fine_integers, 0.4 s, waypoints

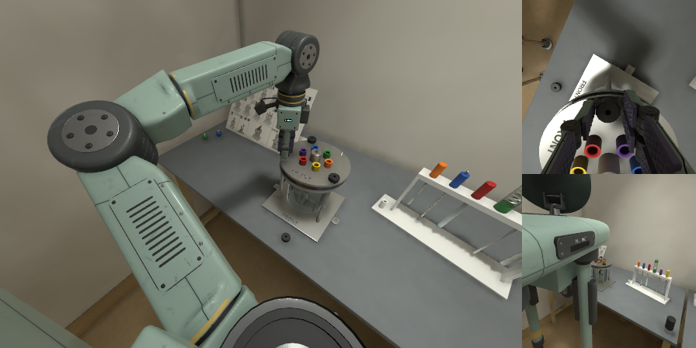R 671 130 1006, 0 0 -100, 98 21 0, 33. Base. Head 22 45. Camera 232 30 1351, 66 26 -70, 37 -93 0
67074,13003,100647,19693,24456,21,3336,0,0,0,3785,7777

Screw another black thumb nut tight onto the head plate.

67074,13003,100647,15553,27277,11,1541,2,0,0,3785,7778
